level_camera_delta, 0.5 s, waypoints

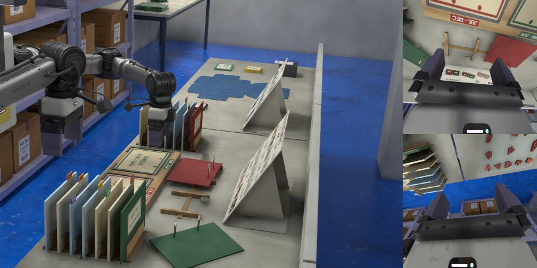R -264 450 1187, 0 100 0, -20 0 -98, 94. L -95 644 1790, 0 100 0, 18 0 98, 94. Base. Camera 862, 2 33 94, 100 -6 0

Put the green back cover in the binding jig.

R500500500 L564564331500548501500
